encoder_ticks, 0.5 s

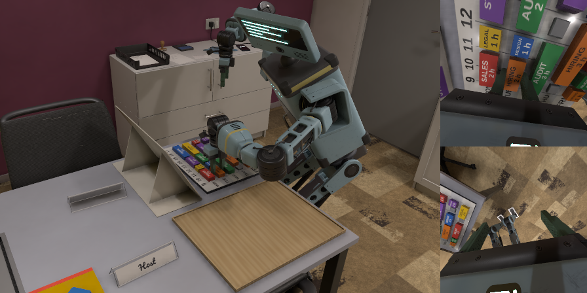R joints 33 125 10 136 123 -72 64, 334 -332 230, 0 1 -100, -35 -94 -1, 110. L joints 101 42 -78 114 75 -94 4, 457 174 31, -1 1 -100, -91 -41 1, 30. Torso joints 335. Base. Camera 742 1550 945, -18 -85 -50, -98 19 4
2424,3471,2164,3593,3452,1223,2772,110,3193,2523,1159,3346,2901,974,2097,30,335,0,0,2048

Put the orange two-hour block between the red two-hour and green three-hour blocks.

2424,3472,2164,3593,3452,1223,2772,110,3193,2524,1159,3347,2900,974,2097,45,335,0,0,2048
